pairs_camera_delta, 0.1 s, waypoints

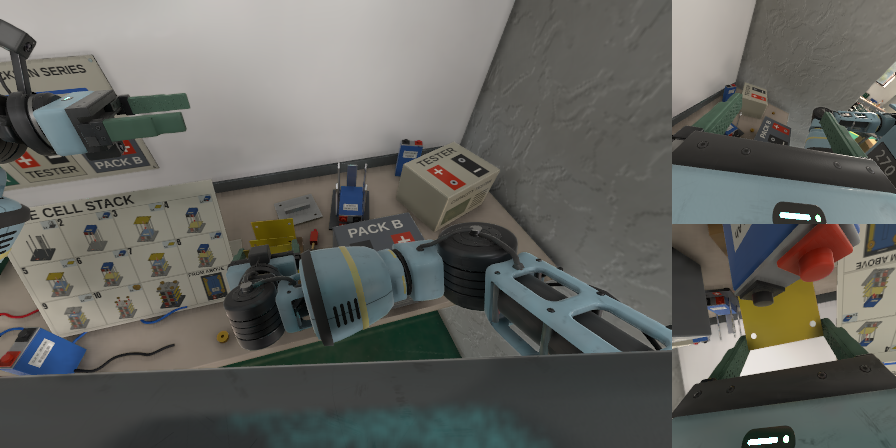R -138 54 575, -14 -32 94, -98 17 -9, 98. L -208 -147 365, 93 -22 28, 36 53 -77, 110. Base. Camera 634, 0 -66 -75

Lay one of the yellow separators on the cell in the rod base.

R: position x=+0 y=-16 z=-16 rotation rx=-0.2 ry=+2.9 rz=-7.1 grip=-4 | L: position x=+1 y=+0 z=-1 rotation rx=+0.0 ry=+0.1 rz=+0.4 | base forward=+0 left=+0 turn_left=+0.0
